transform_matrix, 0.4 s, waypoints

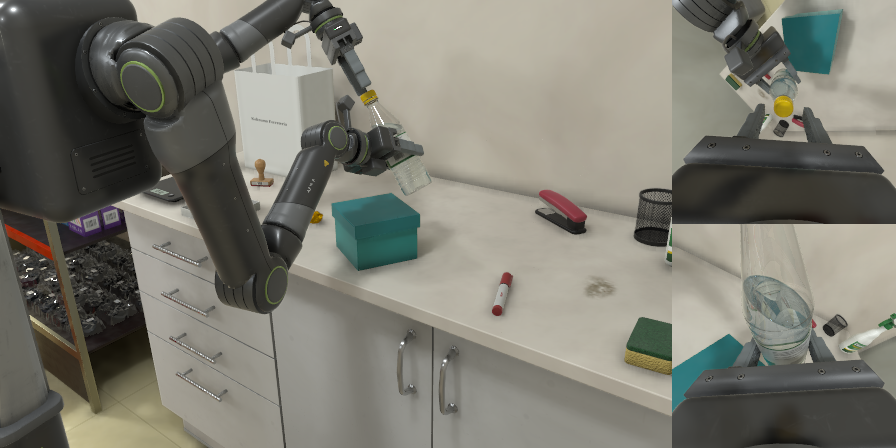R 624 -281 206, 88 -30 -35, -7 -84 54, 61. L 624 -190 344, -4 -55 -84, 72 57 -41, 54. Camera -450 -821 571, 77 51 -39, 53 -84 -5
right matrix: 0.461 -0.070 0.885 0.624 0.457 -0.836 -0.304 -0.281 0.761 0.545 -0.353 0.206; gripper: 0.061
left matrix: -0.697 0.716 -0.040 0.624 0.615 0.569 -0.545 -0.190 -0.368 -0.405 -0.837 0.344; gripper: 0.054

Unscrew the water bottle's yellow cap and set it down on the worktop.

right matrix: 0.459 -0.070 0.886 0.624 0.458 -0.836 -0.304 -0.281 0.761 0.545 -0.351 0.207; gripper: 0.059
left matrix: -0.701 0.712 -0.047 0.623 0.617 0.571 -0.541 -0.199 -0.358 -0.408 -0.840 0.328
